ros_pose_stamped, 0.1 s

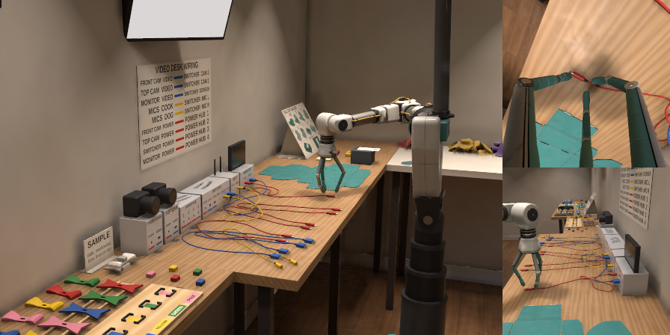R 458 -348 34, -2 0 -100, 100 8 -2, 40, tips 0 -40 199, 17 10 199, -17 10 199. Base. Camera -155 2176 717, 35 -91 -22, -93 -36 0
pose: {position: {x: 0.4577, y: -0.3480, z: 0.0340}, orientation: {x: -0.677, y: -0.735, z: 0.008, w: 0.005}}
gripper: {position: 0.0402}
thumb: {thumb_x: 0.0000, thumb_y: -0.0401, thumb_z: 0.1993}
index: {index_x: 0.0167, index_y: 0.0097, index_z: 0.1990}
middle: {middle_x: -0.0173, middle_y: 0.0103, middle_z: 0.1994}
base: {forward: 0.0000, left: 0.0000, turn_left: 0.000}

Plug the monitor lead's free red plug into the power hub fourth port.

pose: {position: {x: 0.4577, y: -0.3470, z: 0.0227}, orientation: {x: -0.677, y: -0.735, z: 0.010, w: 0.012}}
gripper: {position: 0.0398}
thumb: {thumb_x: 0.0000, thumb_y: -0.0408, thumb_z: 0.1991}
index: {index_x: 0.0170, index_y: 0.0101, index_z: 0.1986}
middle: {middle_x: -0.0173, middle_y: 0.0102, middle_z: 0.1994}
